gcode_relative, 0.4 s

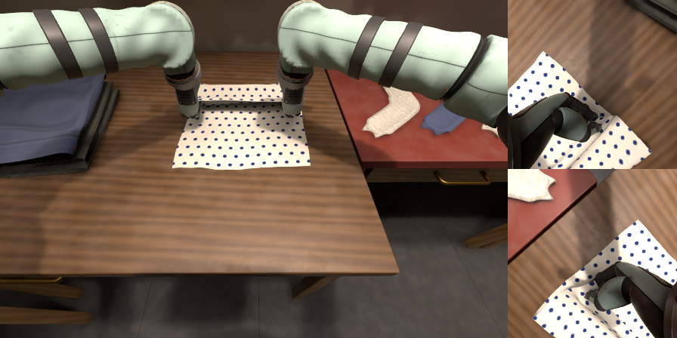R 739 -83 800, 84 1 -55, -55 0 -84, 0, tips 14 42 101, 18 46 105, 6 46 105. L 737 141 797, 83 0 -56, 56 -1 83, 0, tips 14 -40 102, 18 -45 105, 5 -41 103. Base. Head 0 29. Camera 306 0 1112, 59 0 -81, 0 -100 0

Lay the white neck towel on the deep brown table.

T1 G91 G1 X-6.8 Y-1.1 Z-5.1 A-0.1 B1.1 C-0.1 S0.0
T2 G91 G1 X-6.3 Y0.7 Z-5.3 A0.0 B0.9 C0.4 S0.0
